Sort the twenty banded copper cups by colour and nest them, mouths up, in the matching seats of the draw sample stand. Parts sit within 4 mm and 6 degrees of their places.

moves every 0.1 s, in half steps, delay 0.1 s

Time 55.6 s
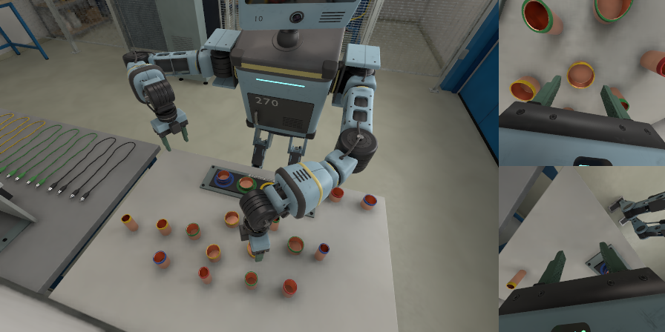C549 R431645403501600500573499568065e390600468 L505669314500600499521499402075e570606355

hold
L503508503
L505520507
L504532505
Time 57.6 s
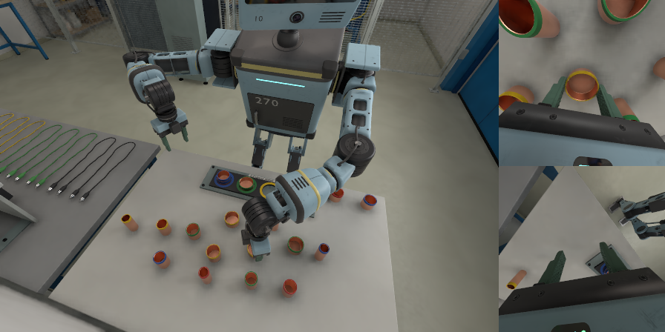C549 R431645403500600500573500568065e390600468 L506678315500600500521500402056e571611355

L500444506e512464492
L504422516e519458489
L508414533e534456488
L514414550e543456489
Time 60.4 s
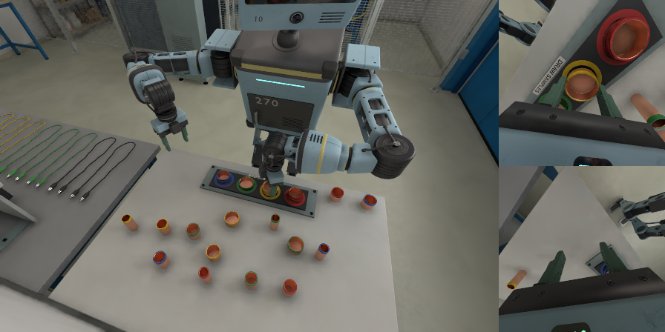C549 R431646403500600500573500568065e390600468 L520672370500600500521500402056e594608352

L500512500
L501510502
L501506502
L500502500
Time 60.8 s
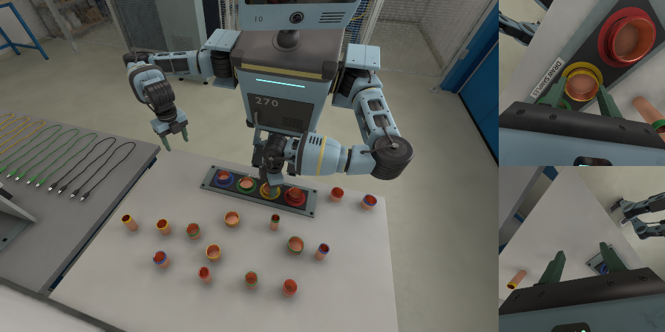C549 R431646403500600500573500568065e390600468 L520675371500600500521500402056e594610352

hold
hold
L500500500500500500516
hold
hold
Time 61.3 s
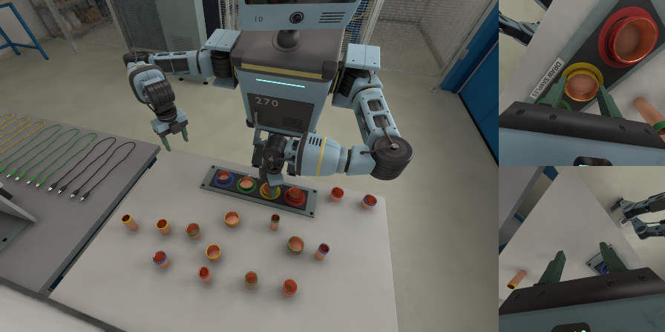C549 R431645403500600500573500568065e390600468 L520676371500600500521500402056e594610352

hold
hold
L500492500
L500478500
L504454492
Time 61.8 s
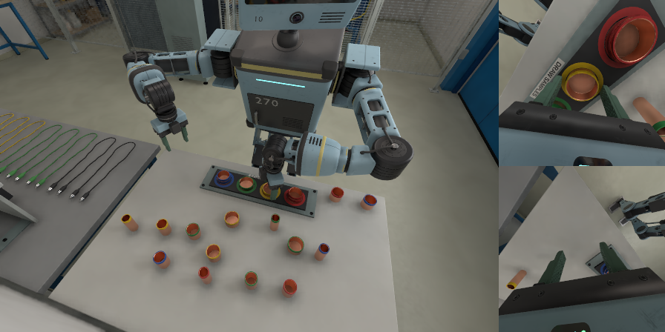C549 R431646403500600500573500568065e390600468 L520675371500600500521500402072e594610352

L507430483500500500496
L514420461e525450498
L522428437e534452501
L529450415
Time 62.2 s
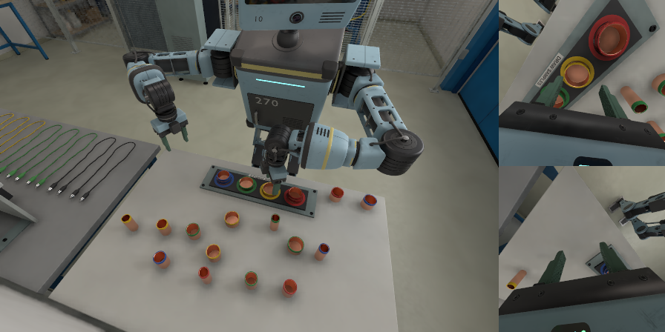C549 R431645403500600500573500568065e390600468 L521662366500600499521500402068e597602351

L533476403
L536498398
L535512396
L534526401498500501500
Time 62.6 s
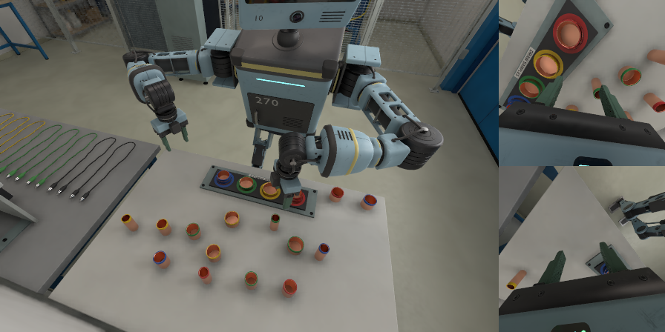C549 R431646403500600500573499568065e390600468 L527655349500600500521500402068e605598352

L533534401e509510501
L530538411
L525536423
L519532446
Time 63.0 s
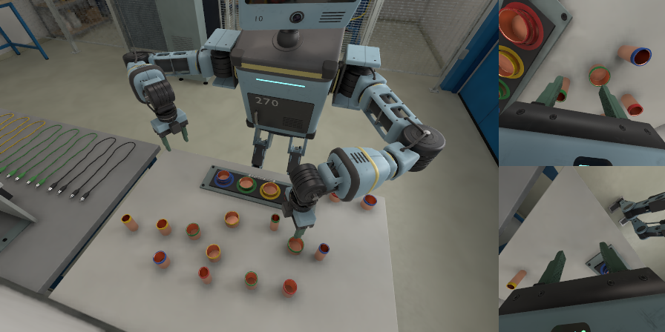C549 R431646403500600500573500568065e390600468 L535662325500600500521500402068e607601352

L511524466
L505514483
hold
hold
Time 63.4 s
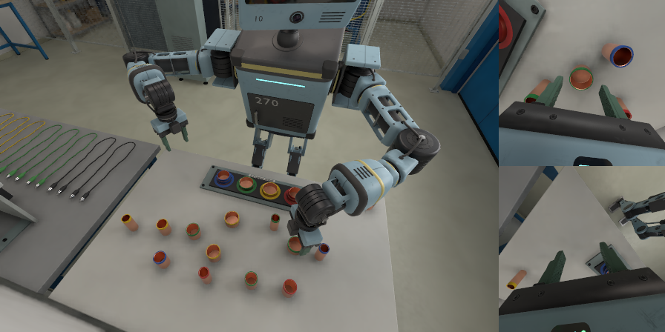C549 R431645403500600500573500568065e390600468 L538667317500600500521500402068e606604352

L500500500
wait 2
L500502500
L496508501
L494516502
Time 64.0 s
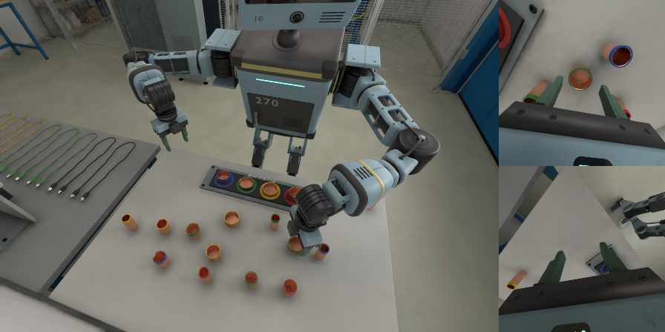C549 R431645403500600500573500568065e390600468 L538667317500600500521500402068e606604352

L495526504
L498532501
L500528500
L500518500
